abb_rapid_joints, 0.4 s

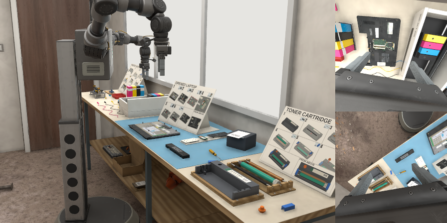R joints -13 126 17 114 -75 32 128, 388 -503 1242, 0 0 -100, 0 100 0, 110. L joints 107 83 -116 67 -82 5 -94, 352 735 1032, 0 1 -100, 21 -98 -1, 110. Torso joints 851. Base. Camera 265 -2146 1457, 9 97 -24, 100 -9 0
T_ROB_R: MoveAbsJ [-12.9,126.0,16.7,114.4,-74.5,31.8,128.4], vmax, fine, tool0;
T_ROB_R: g_MoveTo 110.0;
T_ROB_L: MoveAbsJ [106.5,83.3,-115.7,67.0,-82.1,5.1,-94.3], vmax, fine, tool0;
T_ROB_L: g_MoveTo 110.0;
Set_torso [851.4];
Set_base [0.0,0.0,0.0];

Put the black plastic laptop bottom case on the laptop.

T_ROB_R: MoveAbsJ [-13.2,126.0,16.6,114.2,-74.4,31.7,128.2], vmax, fine, tool0;
T_ROB_L: MoveAbsJ [106.7,83.7,-115.5,67.5,-82.3,4.9,-94.3], vmax, fine, tool0;
Set_base [-0.1,0.0,0.1];
